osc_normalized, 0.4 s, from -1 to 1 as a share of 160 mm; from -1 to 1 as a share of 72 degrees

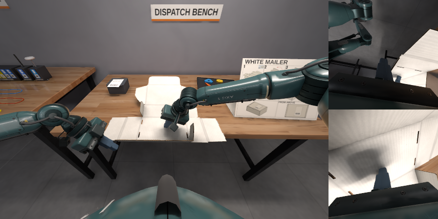R 474 -1 796, 21 36 -91, 0 93 37, 0. L 339 201 816, 1 -57 -82, 100 1 0, 0. Base. Head 1 40. Camera 112 1 1200, 77 2 -64, 2 -100 0

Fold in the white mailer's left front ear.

[0.000, 0.000, 0.000, 0.000, 0.000, 0.000, 1.00, 0.341, -0.103, 0.126, 0.001, -0.004, -0.097, 0.99, 0.000, 0.000, 0.000, 0.000, 0.000]
